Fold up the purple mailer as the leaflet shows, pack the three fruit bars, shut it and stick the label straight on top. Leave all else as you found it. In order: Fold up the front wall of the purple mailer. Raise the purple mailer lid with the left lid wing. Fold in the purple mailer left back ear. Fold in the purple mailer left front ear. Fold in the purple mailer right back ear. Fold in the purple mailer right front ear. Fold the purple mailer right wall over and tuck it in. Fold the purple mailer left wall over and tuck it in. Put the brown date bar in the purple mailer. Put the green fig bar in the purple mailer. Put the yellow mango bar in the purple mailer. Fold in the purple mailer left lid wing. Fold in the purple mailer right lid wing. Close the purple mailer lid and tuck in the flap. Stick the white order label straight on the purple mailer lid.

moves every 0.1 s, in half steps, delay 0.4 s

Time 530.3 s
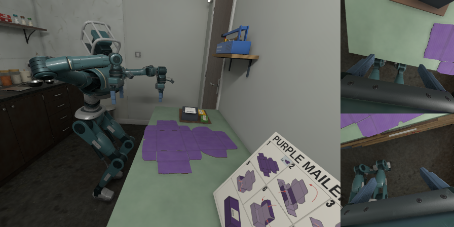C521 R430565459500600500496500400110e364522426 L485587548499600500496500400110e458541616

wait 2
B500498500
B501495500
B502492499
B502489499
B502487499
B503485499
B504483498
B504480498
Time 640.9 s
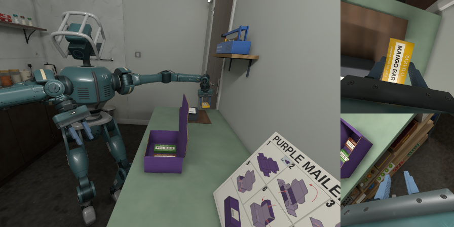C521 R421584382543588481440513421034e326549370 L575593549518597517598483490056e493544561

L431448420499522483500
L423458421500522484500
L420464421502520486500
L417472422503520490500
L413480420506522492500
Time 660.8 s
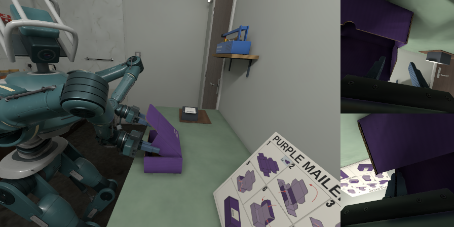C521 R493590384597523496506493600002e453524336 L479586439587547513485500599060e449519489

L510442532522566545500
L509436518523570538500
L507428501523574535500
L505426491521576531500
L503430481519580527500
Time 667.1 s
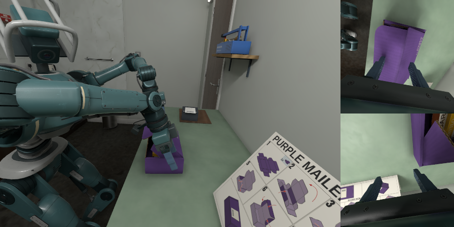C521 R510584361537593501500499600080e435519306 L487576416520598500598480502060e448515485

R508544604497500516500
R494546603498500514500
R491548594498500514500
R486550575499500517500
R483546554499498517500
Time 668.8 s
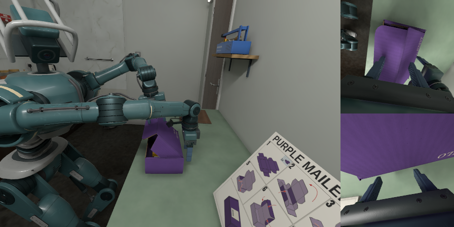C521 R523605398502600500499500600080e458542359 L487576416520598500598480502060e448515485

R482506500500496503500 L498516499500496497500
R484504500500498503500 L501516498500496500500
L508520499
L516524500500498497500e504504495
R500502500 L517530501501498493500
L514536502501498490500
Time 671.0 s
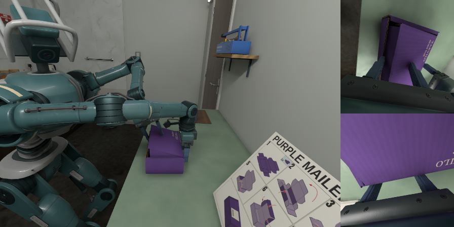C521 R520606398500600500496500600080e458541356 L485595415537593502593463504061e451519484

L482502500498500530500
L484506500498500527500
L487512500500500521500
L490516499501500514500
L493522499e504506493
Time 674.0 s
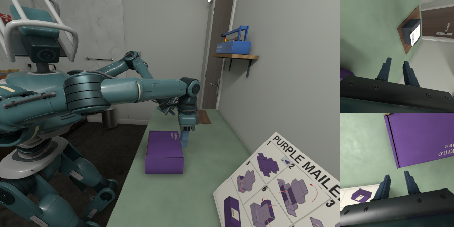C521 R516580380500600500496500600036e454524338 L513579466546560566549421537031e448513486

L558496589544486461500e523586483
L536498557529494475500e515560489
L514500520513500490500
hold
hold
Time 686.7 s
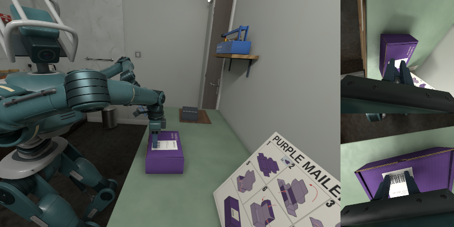C521 R487598403500600500496500600036e453523339 L475576438551582473585448504014e425521525

R500484500502500501534 L500500500500500500540
R503458497 L500500500500500500540
R516422482500500500500 L500500500500500500540
R527406462 L500500500500500500540
R543410440 L500500500500500500536
R555430420
R562450408
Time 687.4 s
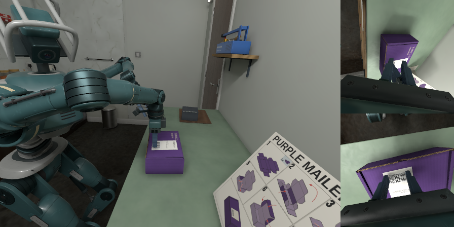C521 R487594403500600500496500600047e453522338 L475577438551582473585448504025e425521525

R561466410
R541482440
hold
hold
hold
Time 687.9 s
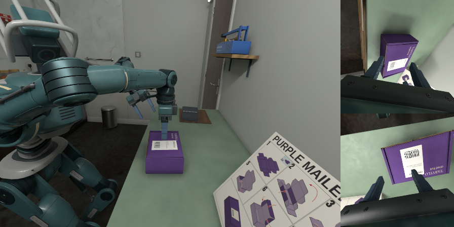C521 R498574387500600500496500600070e448517330 L474576438551582473585448504070e425521525

hold
hold
hold
R499500502
hold
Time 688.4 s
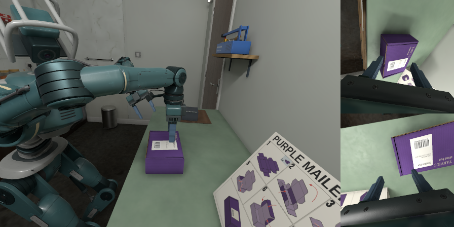C521 R503572379499600500496500600070e448517328 L474576438551582473585448504070e425521525

hold
hold
hold
hold
hold
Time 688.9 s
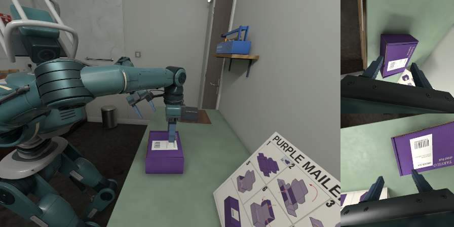C521 R503572379500600500496500600070e448517328 L474576438551582473585448504070e425521525

hold
hold
hold
hold
hold
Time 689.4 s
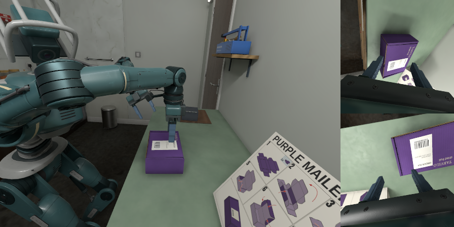C521 R503572379500600500496500600070e448517328 L474576438551582473585448504070e425521525

done
